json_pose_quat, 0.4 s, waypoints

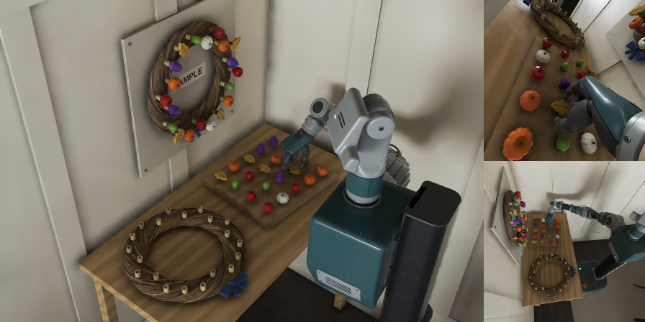R 462 -485 50, 1 3 -100, 49 87 3, 29, tips 15 16 124, 15 77 125, 6 43 75, -10 41 66, -22 39 60. Base. Camera -247 903 1317, 43 -65 -62, -83 -56 0
{"arm": {"position": [0.462, -0.485, 0.050], "rotation": [0.001, 0.251, 0.968, 0.018], "gripper": 0.029, "thumb": [0.015, 0.016, 0.124], "index": [0.015, 0.077, 0.125], "middle": [0.006, 0.043, 0.075], "ring": [-0.010, 0.041, 0.066], "little": [-0.022, 0.039, 0.060]}, "base": [0.000, 0.000, 0.000]}

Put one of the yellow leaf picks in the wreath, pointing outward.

{"arm": {"rotation": [-0.002, 0.253, 0.967, 0.017], "gripper": 0.021, "thumb": [0.015, 0.021, 0.124], "index": [0.015, 0.070, 0.125], "middle": [0.006, 0.044, 0.074], "ring": [-0.010, 0.041, 0.067], "little": [-0.021, 0.039, 0.060]}}
